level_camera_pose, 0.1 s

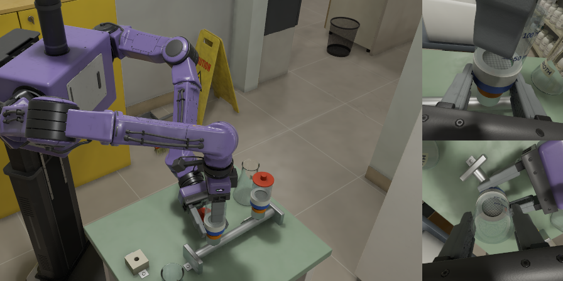R 41 781 731, 1 100 0, -12 0 99, 52. L 40 858 735, 43 31 -85, -89 0 -45, 52. Base. Camera 955, 2 62 79, 100 -4 0
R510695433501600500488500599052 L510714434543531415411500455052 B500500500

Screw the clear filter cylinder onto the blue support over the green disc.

R511697433501600499499501600046 L510716433542533415411499455043
